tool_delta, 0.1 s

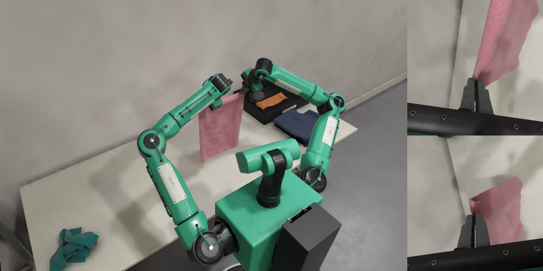R 177 769 1238, -32 82 47, 45 57 -69, 4. L -18 767 1109, -32 82 48, 47 57 -67, 4. Base. Camera 2039, -2 65 76, 100 3 0

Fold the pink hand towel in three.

R500500500500500500502 L500500500500500500496 B500500500
